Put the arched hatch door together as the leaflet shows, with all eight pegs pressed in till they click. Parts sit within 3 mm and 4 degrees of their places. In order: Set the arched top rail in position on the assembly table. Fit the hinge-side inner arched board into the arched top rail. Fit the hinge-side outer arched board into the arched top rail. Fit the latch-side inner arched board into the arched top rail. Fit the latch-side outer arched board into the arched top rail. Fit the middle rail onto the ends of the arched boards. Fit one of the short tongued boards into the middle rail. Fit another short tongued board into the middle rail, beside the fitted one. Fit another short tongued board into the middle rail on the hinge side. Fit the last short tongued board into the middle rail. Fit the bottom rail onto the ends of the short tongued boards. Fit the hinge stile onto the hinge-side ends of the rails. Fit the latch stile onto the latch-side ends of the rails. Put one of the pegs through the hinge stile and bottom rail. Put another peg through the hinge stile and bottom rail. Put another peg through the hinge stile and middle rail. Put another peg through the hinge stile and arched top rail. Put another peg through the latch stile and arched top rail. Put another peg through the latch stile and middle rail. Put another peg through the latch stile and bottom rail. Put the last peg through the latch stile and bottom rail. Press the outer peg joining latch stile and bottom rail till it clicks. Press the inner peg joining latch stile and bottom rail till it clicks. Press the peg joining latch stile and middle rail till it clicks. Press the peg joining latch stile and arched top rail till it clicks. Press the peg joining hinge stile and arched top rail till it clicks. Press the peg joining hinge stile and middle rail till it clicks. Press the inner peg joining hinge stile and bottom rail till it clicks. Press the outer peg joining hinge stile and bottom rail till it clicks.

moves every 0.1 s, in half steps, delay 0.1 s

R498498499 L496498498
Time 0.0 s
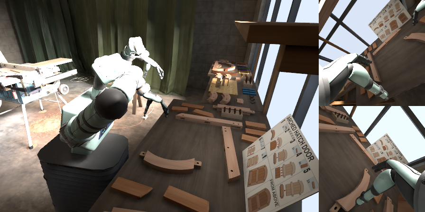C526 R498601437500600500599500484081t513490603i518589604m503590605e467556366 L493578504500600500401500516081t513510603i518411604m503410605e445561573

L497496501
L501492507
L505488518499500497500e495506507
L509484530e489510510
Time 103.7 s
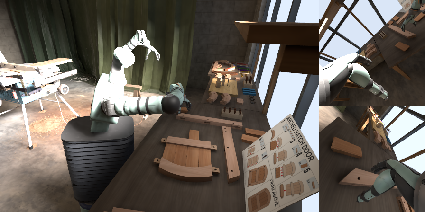C526 R545643531500600499573500568076t512495605i518583605m504583606e515591442 L488576629500600500401500513081t513510603i518411604m503410605e414581650

R473504612503436499500
R472510610503438499500
R474518594502448501500
R481522573502458501500
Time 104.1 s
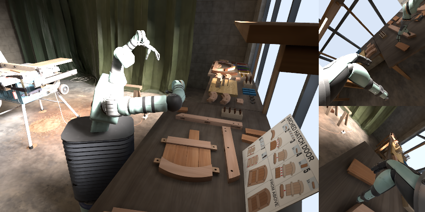C526 R540644556500600499534501594076t512495605i518583605m504583606e520598462 L488576629500600500401500513081t513510603i518411604m503410605e414581650

R489516541503476499500
R494506515503492499500
hold
hold
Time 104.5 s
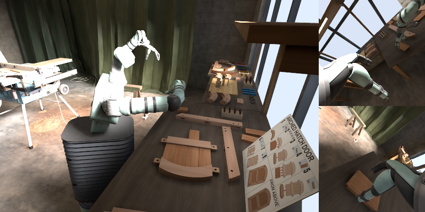C526 R537648567500600500514500599076t512495605i518583605m504583606e520604472 L488576629500600500401500513081t513510603i518411604m503410605e414581650

hold
hold
hold
hold
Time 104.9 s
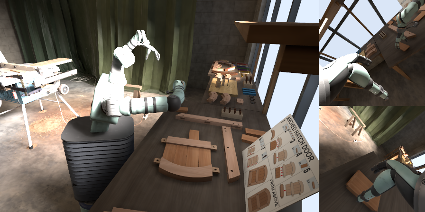C526 R537648567500600500515500599076t512495605i518583605m504583606e520604472 L488576629500600500401500513081t513510603i518411604m503410605e414581650

hold
hold
hold
R498496495
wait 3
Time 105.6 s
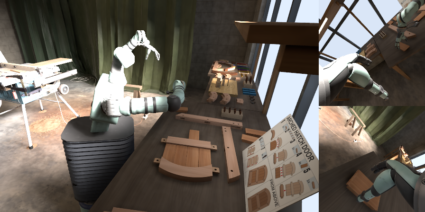C526 R537648567500600500515500599076t512495605i518583605m504583606e520604472 L488576629500600500401500513081t513510603i518411604m503410605e414581650

R501510498
R503526497t500502500i500498500m500498500
R502540496t500505500i500495500m500496500
R499546497m500496500
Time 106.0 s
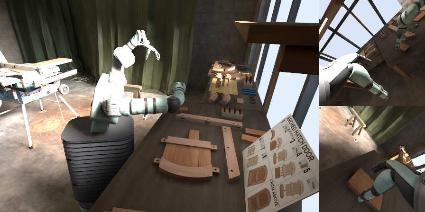C526 R538652567500600500515500599073t512496605i518582606m504582606e520606472 L488576629500600500401500513081t513510603i518411604m503410605e414581650

R496532498t500504500i500496500m500496500
R497514497t500504500i500496500m500496500
Rt500504500i500496500m500495500
Rt500504500i500496500m500495500
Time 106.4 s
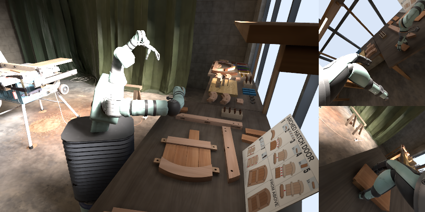C526 R538659567500600500515500599062t512502605i518576606m504577606e520611472 L488576629500600500401500513081t513510603i518411604m503410605e414581650

Rt500504500i500496500m500495500
Rt500504500i500496500m500495500
Rt500505500i500497500m500499499
Rt501517499i500490500m500495499
Rt502529496i499483498m500492498
Rt502531495i499481498m500490499
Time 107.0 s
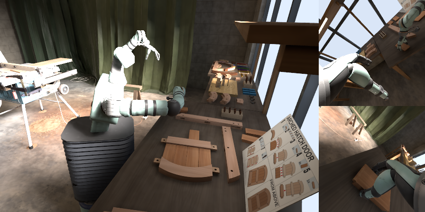C526 R538659567500600500515500599055t513506605i518573606m504573605e520611472 L488576629500600500401500513081t513510603i518411604m503410605e414581650

Rt502531494i499479497m500488498
Rt502531494
Rm500488498
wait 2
R498482499
R499464497
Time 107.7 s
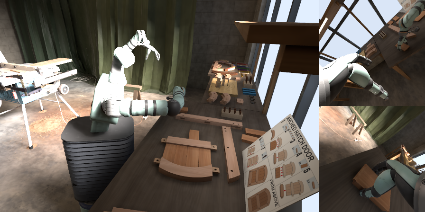C526 R538659567500600500515500599054t513507605i517572605m504573605e520611472 L488576629500600500401500513081t513510603i518411604m503410605e414581650

R499444493502502501500
R499434482500508500500
R501440459500526500500e501446463
R505454434500544500500
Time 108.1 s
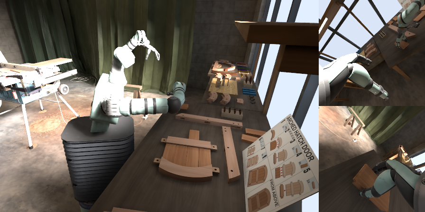C526 R538648565500600500517500598054t513507605i517572605m504573605e520605470 L488576629500600500401500513081t513510603i518411604m503410605e414581650

R506470415500554500500
R508484407499560502500
R508492406499562502500
R508496407500562500500
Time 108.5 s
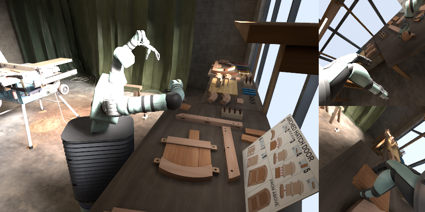C526 R540642548500600500554500584054t513506605i517572605m504573605e518593455 L488576629500600500401500513081t513510603i518411604m503410605e414581650

R508498407500562500500
R508496406499564502500t500531494i500479497
R508498406497564501500
R508498406497562501500
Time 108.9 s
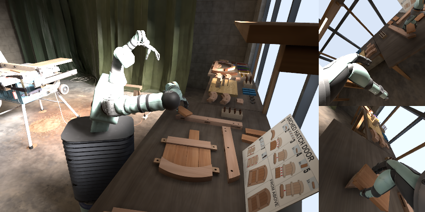C526 R541642528500600501586500550054t513506605i517572605m504573605e514586442 L488576629500600500401500513081t513510603i518411604m503410605e414581650

R508502406497562501500
R508506407497562501500
R506514415498558499500
R505522428498550499500
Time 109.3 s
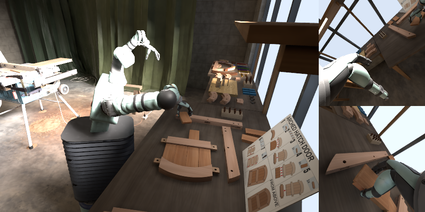C526 R543643508500600501600500505054t511506605i518572605m504573605e509582433 L488576629500600500401500513081t513510603i518411604m503410605e414581650

R503518453497532501500
R501510478497514501500t503531494
R500504491
hold
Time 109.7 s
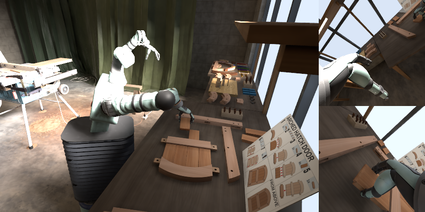C526 R544647497500600501598500480054t511506605i518572605m504573605e508581431 L488576629500600500401500513081t513510603i518411604m503410605e414581650

hold
hold
hold
R496508500500502500500
R491524500500504500500
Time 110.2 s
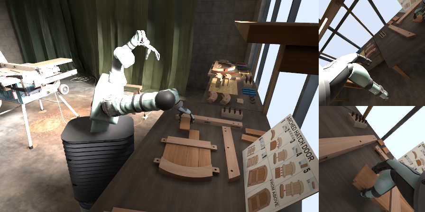C526 R544648497500600500598500480054t511506605i518572605m504573605e508582431 L488576629500600500401500513081t513510603i518411604m503410605e414581650

R494540498500504500500
R501548498
R503536497
R503518497t504531494
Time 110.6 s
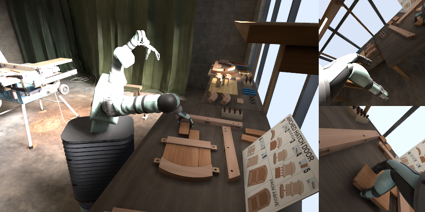C526 R544657497499600500597501477054t512506605i518572605m504573605e510586433 L488576629500600500401500513081t513510603i518411604m503410605e414581650

R502506496
R499502497t503524497i499484499m500491499
Rt500508500i500495500m500497500
Rt499500500i500501500m500501500
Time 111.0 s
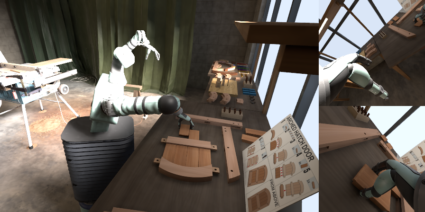C526 R545659497500600500597500477055t513505605i518573605m504573605e511588433 L488576629500600500401500513081t513510603i518411604m503410605e414581650

Rt499499500i500501500m500501500
Rt499499500i500502500m500502500
Rt499498500i500502500m500502500
Rt500494500i500505500m500505500
Rt500493500i500506500m500506500
Rt501495500
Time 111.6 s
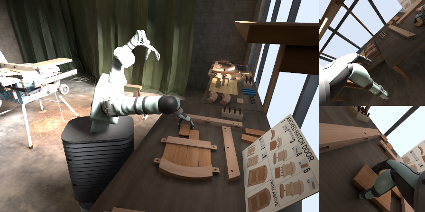C526 R545659497500600500597500477065t512500605i518578605m504578605e511588433 L488576629500600500401500513081t513510603i518411604m503410605e414581650

Rt501499500
hold
hold
R501496518
R507496540e518496545
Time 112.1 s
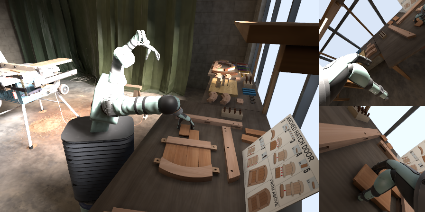C526 R545659498500600500597500477071t513498605i518581605m504581605e511588433 L488576629500600500401500513081t513510603i518411604m503410605e414581650

R511494555501500498500
R515492557500500496500
R526486531496500483500
R535482504494500473500
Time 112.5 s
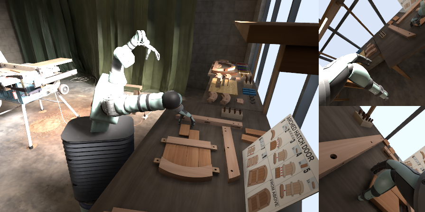C526 R548658509502600499597497477071t513498605i518581605m504581605e515587444 L488576629500600500401500513081t513510603i518411604m503410605e414581650

R533484490496500474500
R523488486498500480500
R508492473498500488500
R495496461
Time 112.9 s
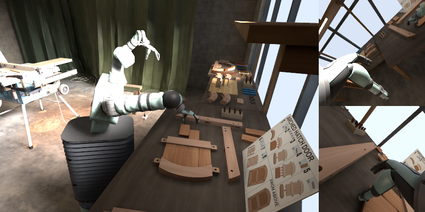C526 R555656507519598496596481478071t513498605i518581605m504581605e516587446 L488576629500600500401500513081t513510603i518411604m503410605e414581650

R489496450
R485498443
R488498451
R492498464
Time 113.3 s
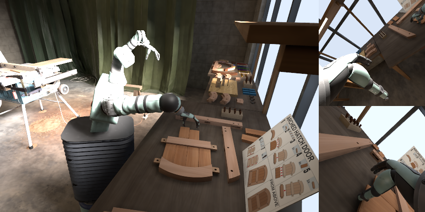C526 R553655496520598496595480478071t513498605i518581605m504581605e512587436 L488576629500600500401500513081t513510603i518411604m503410605e414581650

R494498478
R495498487t499500499
hold
R499496497
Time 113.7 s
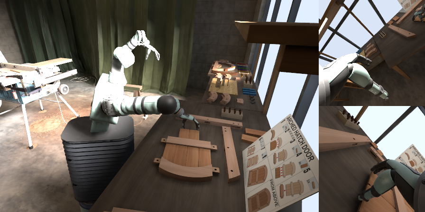C526 R552656492520598496595480478071t513498604i518581605m504581605e510587431 L488576629500600500401500513081t513510603i518411604m503410605e414581650

R499496497
hold
Rt500500501
hold
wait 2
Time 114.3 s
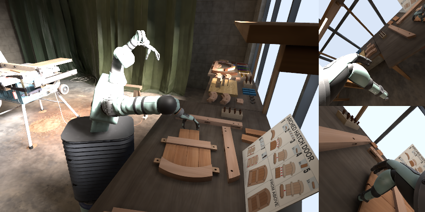C526 R552655492520598496595480478071t513497605i518581605m504581605e510587431 L488576629500600500401500513081t513510603i518411604m503410605e414581650

R498492504499500502500
R499482506500500504500t500497500i500503500m500502500
R502458505504500511500
R502440501504500515500m500502500
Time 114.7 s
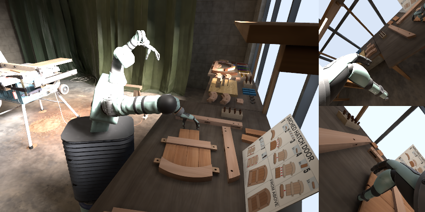C526 R553654493518598496596482478073t513497605i518582605m504582605e510586432 L488576629500600500401500513081t513510603i518411604m503410605e414581650

R499454497503498512500
R499480497
hold
hold
